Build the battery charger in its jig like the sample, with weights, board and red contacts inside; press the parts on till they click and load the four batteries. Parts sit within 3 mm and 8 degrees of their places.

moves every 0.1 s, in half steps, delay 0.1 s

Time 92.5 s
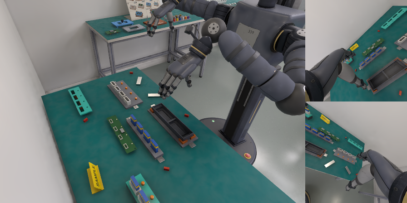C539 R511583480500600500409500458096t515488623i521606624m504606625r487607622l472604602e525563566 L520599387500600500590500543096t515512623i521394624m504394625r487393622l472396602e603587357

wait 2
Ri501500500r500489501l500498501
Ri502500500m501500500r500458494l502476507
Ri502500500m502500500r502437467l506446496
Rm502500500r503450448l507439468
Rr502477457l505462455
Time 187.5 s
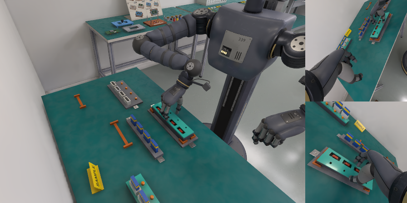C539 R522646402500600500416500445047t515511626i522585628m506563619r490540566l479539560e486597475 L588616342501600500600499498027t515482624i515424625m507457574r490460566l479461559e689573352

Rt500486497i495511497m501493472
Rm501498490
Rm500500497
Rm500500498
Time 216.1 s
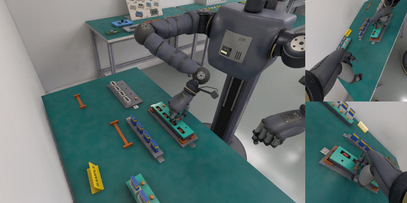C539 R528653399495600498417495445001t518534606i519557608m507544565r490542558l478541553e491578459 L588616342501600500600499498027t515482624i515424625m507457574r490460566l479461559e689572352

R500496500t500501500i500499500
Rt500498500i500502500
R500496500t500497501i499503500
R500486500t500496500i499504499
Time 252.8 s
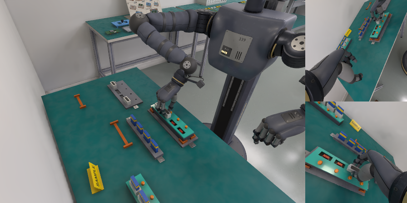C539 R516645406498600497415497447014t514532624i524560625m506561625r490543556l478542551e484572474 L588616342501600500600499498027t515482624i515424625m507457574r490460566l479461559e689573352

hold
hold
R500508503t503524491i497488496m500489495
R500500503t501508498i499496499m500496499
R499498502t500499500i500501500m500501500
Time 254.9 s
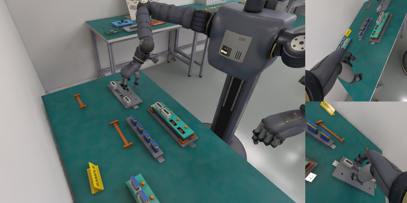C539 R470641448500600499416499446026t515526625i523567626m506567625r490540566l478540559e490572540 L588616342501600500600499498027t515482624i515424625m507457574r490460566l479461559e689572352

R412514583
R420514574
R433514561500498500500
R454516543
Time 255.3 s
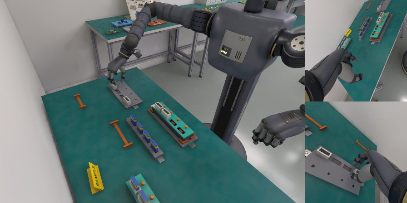C539 R451644466500600500416500445026t515526625i523567626m506567625r490540566l478540559e499575553 L588616342501600500600499498027t515482624i515424625m507457574r490460566l479461559e689572352

R473518527
R488524511
R497530503
R500526500
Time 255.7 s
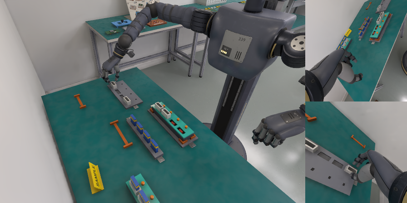C539 R444649472500600500417500445026t515526625i523567626m506567625r490540566l478540559e500576554 L588616342501600500600499498027t515482624i515424625m507457574r490460566l479461559e689572352

R500518500
hold
hold
hold
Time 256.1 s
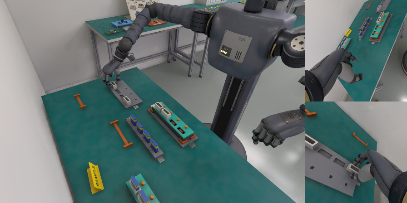C539 R444653472500600500417500445026t515526625i523567626m506567625r490540566l478540559e499576553 L588616342502600500600498498027t515482624i515424625m507457574r490460566l479461559e689572352

R500500500
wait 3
Rt500506500i500494500m500495500
hold
Rt500506500i500493500m500495500
Rt500501500m500494500
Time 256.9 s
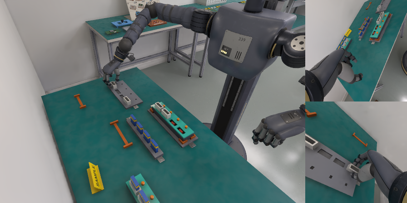C539 R444653472500600500417500445019t515530625i523563626m506563626r490540566l478540559e499576553 L588616342501600500600499498027t515482624i515424625m507457574r490460566l479461559e689572352

Rt500507498i500495498m500497498
Rt502520493i499491496m500492496r500500497l501500498
Rt503531487i498486494m500489493
Rt504532486i497485494m499487493r500500497l501500497
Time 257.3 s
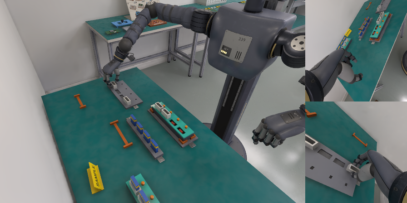C539 R444653472500600500417500445015t515531625i524561625m506561625r490540566l478540559e499576553 L588616342501600500600499498027t515482624i515424625m507457574r490460566l479461559e689572352

R500494500t503530487i497484494m499486493r500500497
R500482500r500500497l501500498
R505472494r500500497l500500498
R517470483r500500497l500500498
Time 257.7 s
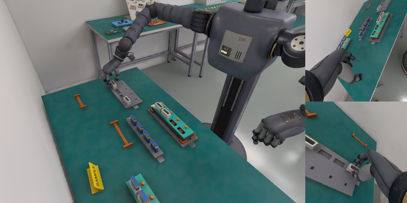C539 R444651472500600500417500445014t515532624i524561625m506562625r490540562l479540556e499576554 L588616342502600500600498498027t515482624i515424625m507457574r490460566l479461559e689572352

R537472465
R559472442r500501497l500501498
R577472423
R584472414e466484451
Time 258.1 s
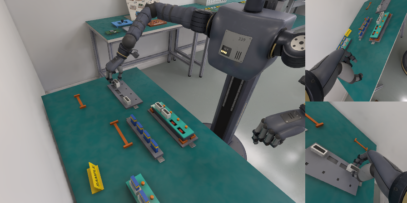C539 R452645465500600500417500445014t515532624i524561625m507562625r490540559l479540553e498575552 L588616342502600500600498498027t515482624i515424625m507457574r490460566l479461559e689572352

R587474414500500500500t504529488r500501499l500501498e457478433
R587476414e455478423
R587478414500500500500e455480408
R587478414t504530487r499501499e457480399
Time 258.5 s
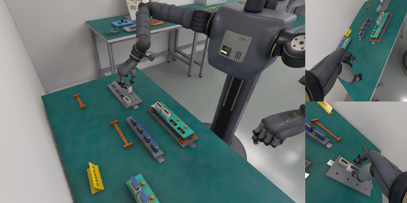C539 R471639446499600500417499445014t515532624i524561625m507562625r490541557l478541551e489572539 L588616342502600500600498498027t515482624i515424625m507457574r490460566l479461559e689572352

R587478414e463480386
R589480412500500500500e469480375
R589484412e481484364
R587490414e492488363
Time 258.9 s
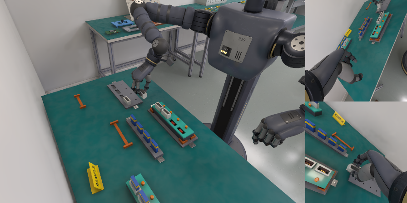C539 R490634427499600500416499445014t515532624i524561625m507562625r490542556l478542551e481567514 L588616342502600500600498498027t515482624i515424625m507457574r490460566l479461559e689572352

R587496414e503492365
R587498414e516496365
R582502420499500502500e525504373
R572510430e530510392
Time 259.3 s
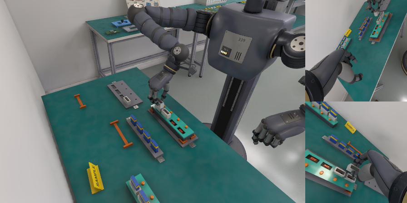C539 R510633408499600500416499445014t515532624i524561625m507562625r489542556l478542551e482565483 L588617342502600500600498498027t515482624i515424625m507457574r490460566l479461559e689573352

R555518447
R535518467
R518520481
R505528494
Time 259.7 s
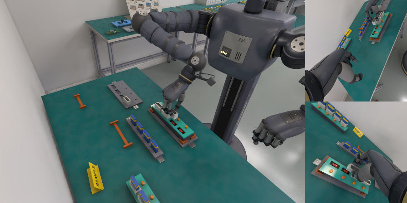C539 R522636396498600500416498445014t515532624i524561625m507562625r489542556l478542551e488568465 L588617342501600500600499498027t515482624i515424625m507457574r490460566l479461559e689573352

R500530500t505530487r500501500
R500524500
R500514500
hold
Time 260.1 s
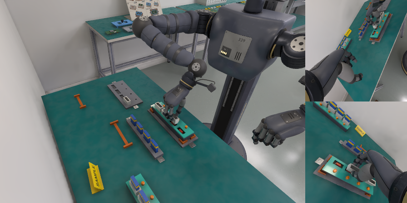C539 R523642395498600499416498445014t516532624i524561625m507562625r490543556l478542551e488572463 L588616342501600500600499498027t515482624i515424625m507457574r490460566l479461559e689573352

hold
hold
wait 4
R500504503
R500506503500502497500
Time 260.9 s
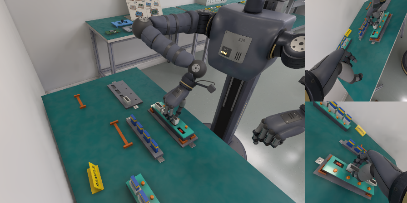C539 R523643395498600499417498445014t516532624i524561625m507562625r490543556l478542551e488573463 L588616342501600500600499498027t515482624i515424625m507457574r490460566l479461559e689573352

R499510502
R498512499
R500514500
R502518501
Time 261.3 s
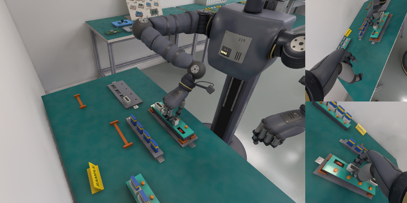C539 R523644395500600499416499446014t516532624i524561625m507561625r490543556l478542551e488574463 L588616342501600500600499498027t515482624i515424625m507457574r490460566l479461559e689573352

R500520500e501506496
R499524502e501506496
hold
R500518503503500500500
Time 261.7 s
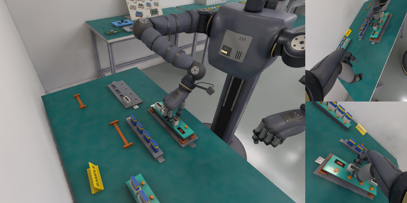C539 R523646395499600498416498446014t516532624i524561625m507561624r490543556l478542551e488574463 L588616342501600500600499498027t515482624i515424625m507457574r490460566l479461559e689572352

hold
hold
R500506500t504523491i497487495m499490496
R500498500t501508498i499495499m500496499
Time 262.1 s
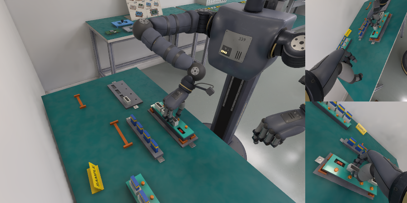C539 R523646395499600499416499446014t516532624i524561625m507561624r490543556l478542551e489574463 L588616342501600500600499498027t515482624i515424625m507457574r490460566l479461559e689572352

R500498500t500499500i500501500m500501500
R502496501t500498500i501502500m500502500
R502480501t500498500i500503500m500503500
R499464502t500497500i500504500m500504500
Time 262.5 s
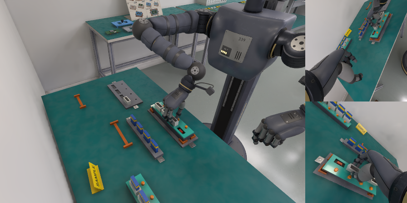C539 R523645395500600499416499446019t516530624i524564626m507564625r490543556l478542551e488574463 L588616342502600500600498498027t515482624i515424625m507457574r490460566l479461559e689572352

R488466511t500496500i500504500m500504500r500498503l500499504
R472476521t500497500m500502500r501497504l500499503
R445484540i500501500r500498506l501498506e474480569
R422488560l500500503e469476597
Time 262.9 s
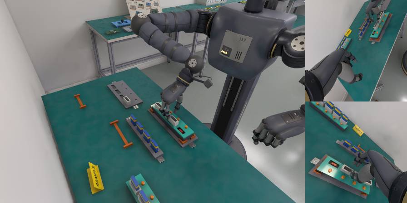C539 R519639398499600499416499446026t515526624i524568626m507567625r490540559l478540554e487570467 L588616342501600500600499498027t515482624i515424625m507457574r490460566l479461559e689572352

R410492571l500500503
R404496574500498500500r500500502l500500502
R403504576r500500502
R402506574r500500502e500502625
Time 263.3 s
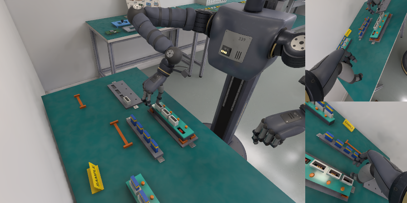C539 R499637414500600499416499445026t515526624i524568626m507567625r490540564l478540558e480568492 L588616342501600500600499498027t515482624i515424625m507457574r490460566l479461559e689572352

R402516574r500500502l501500501e509506617
R403524573e515514607
R414528566e518514585
R428528555l500499501
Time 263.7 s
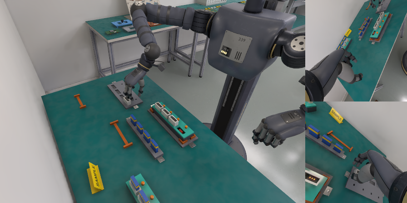C539 R477641430500600499417499445026t515526624i524568626m507567625r490540566l479540559e482570518 L588616342501600500600499498027t515482624i515424625m507457574r490460566l479461559e689573352

R450530539501500498500
R471530523
R487530510
R497532503
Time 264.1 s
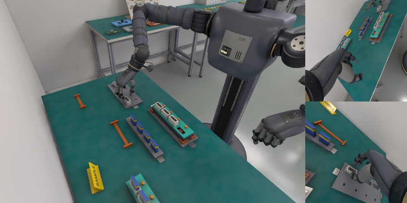C539 R468648437501600500417500445026t515526624i524568626m507567625r490540566l478539560e484572527 L588616342501600500600499498027t515482624i515424625m507457574r490460566l479461559e689572352

R500526500
R500520500
hold
hold
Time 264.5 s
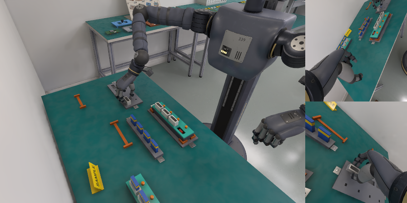C539 R467653437500600500417500445026t515526624i524568626m507567625r490540566l478539560e484575526 L588616342502600500600498498027t515482624i515424625m507457574r490460566l479461559e689572352

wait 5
Rt500505500i499494500m500495500
hold
Ri500493499m500495500
Rt500504500i500493499m500495500
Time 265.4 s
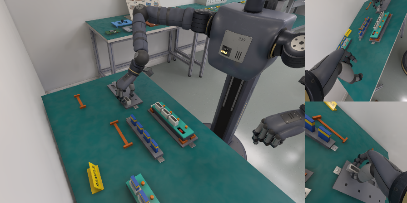C539 R467653437500600500417500445019t515529624i524563626m507564625r490540566l478539560e484575526 L588616342501600500600499498027t515482624i515424625m507457574r490460566l479461559e689572352

Rt499500500i500499500m499500500
Rt501512497i499495499m499496498r500500499l501501499
Rt502524491i498490496m499491495r500500497l501500497
Rt504531487i497485494m500486493l501500497
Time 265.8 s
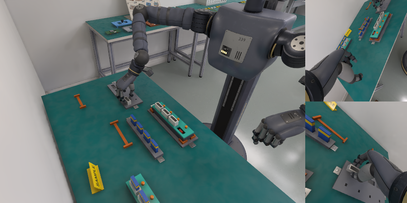C539 R467653437500600500417500445017t515530625i524561626m506562625r490540566l479539559e484575526 L588616342501600500600499498027t515482624i515424625m507457574r490460566l479461559e689572352

R500494500r500500497l501500497
R500482500i497483494m499485494r500500497l501500497
R507470495
R517462486r500500497l500500498e498482493
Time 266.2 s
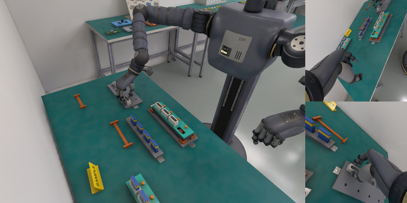C539 R467651437500600500417500445014t515532624i523561626m507561625r490540562l479539556e484574527 L588616342502600500600498498027t515482624i515424625m507457574r490460566l479461559e689572352

R538460467e491478467
R563460446t503529488i498483493m500486493r500501497l500501498e485482440
R582458430e481480419
R590460424499500502500e484478401
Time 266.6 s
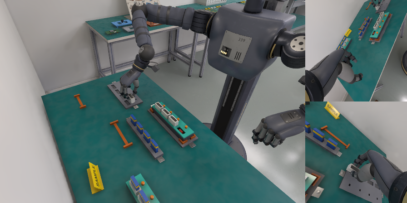C539 R476643430500600500416500445014t516532624i523561626m506561625r490540559l479539553e482570520 L588616342502600500600498498027t515482624i515424625m507457574r490460566l479461559e689573352

R592460421r500501498l500501499e490476390
R592460421e499476382
R594470422e510482376
R595488420t502529488r499502499l500501499e519496370
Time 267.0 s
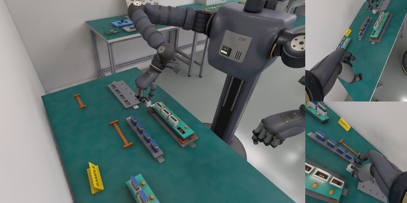C539 R496634413499600499416499445014t516532624i523561626m507561625r490541557l479541552e480565497 L588617342502600500600498498027t515482624i515424625m507457574r490460566l479461559e689572352

R593504419e527502374
R592508421
R587510427499498502500
R577512436
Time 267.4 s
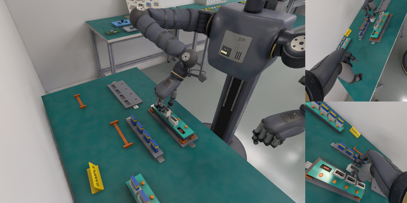C539 R516633395499600499416499445014t515532624i523561626m507561625r490543556l478542551e486565469 L588616342502600500600498498027t515482624i515424625m507457574r490460566l479461559e689573352

R558512452e542508428
R537512468e527508455
R518518484e515512476 Le500498500
R507530495
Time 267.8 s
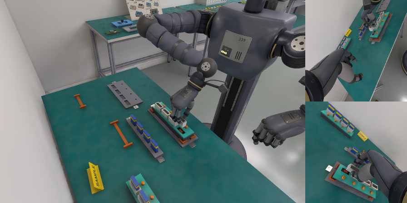C539 R530636384498600499417498444014t515532624i523561626m507561625r490543556l478542551e495568453 L588616342501600500600499498027t515482624i515424625m507457574r490460566l479461559e689572352

R500532500
R500522500
R499514502
R499506502
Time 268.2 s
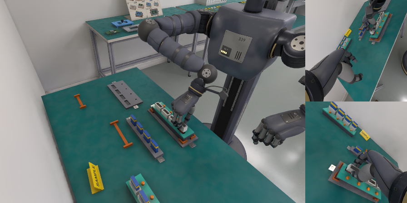C539 R531642383499600499417498444014t515532624i523561626m507561625r490543556l478542551e495572451 L588616342501600500600499498027t515482624i515424625m507457574r490460566l479461559e689572352

hold
R500500500
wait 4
R500502500500502500500
R500506500
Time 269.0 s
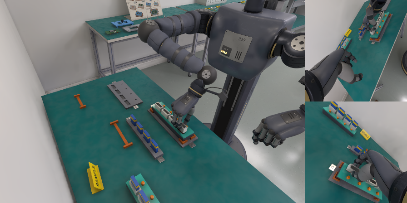C539 R531643384499600499417498445014t515532624i523561626m507561625r490543556l478542551e495572451 L588616342501600500600499498027t515482624i515424625m507457574r490460566l479461559e689572352

R500510500
R500512500
R500514500
R499518502
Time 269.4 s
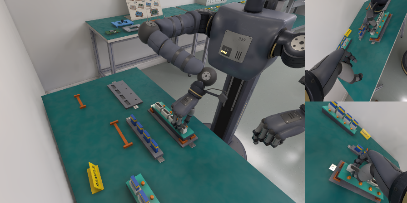C539 R531644383498600498416498445014t515532624i523561625m507561625r490543556l478542551e496573451 L588616342501600500600499498027t515482624i515424625m507457574r490460566l479461559e689572352

R499522502
R499524502
hold
R499518502
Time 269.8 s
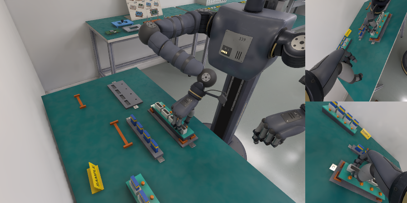C539 R531646383498600498416498445014t515532624i523560625m507561624r490543556l478542551e496575451 L588616342501600500600499498027t515482624i515424625m507457574r490460566l479461559e689572352

hold
hold
R500506503t501515495i500492497m499493497
R500500503t501500500i500499500m500499500
R500498500t500498500i500501500m500501500
